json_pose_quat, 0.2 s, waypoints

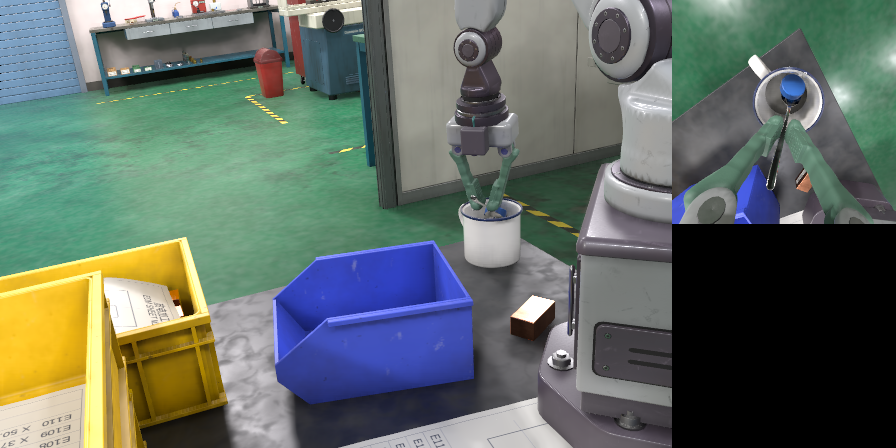R 233 -266 883, 0 -10 -100, -100 5 0, 5. Camera 24 579 1208, 44 -82 -37, -90 -43 -11
{"arm": {"position": [0.233, -0.266, 0.883], "rotation": [0.036, 0.690, -0.722, 0.035], "gripper": 0.005}}

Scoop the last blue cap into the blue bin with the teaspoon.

{"arm": {"position": [0.234, -0.266, 0.884], "rotation": [0.043, 0.690, -0.722, 0.042], "gripper": 0.000}}
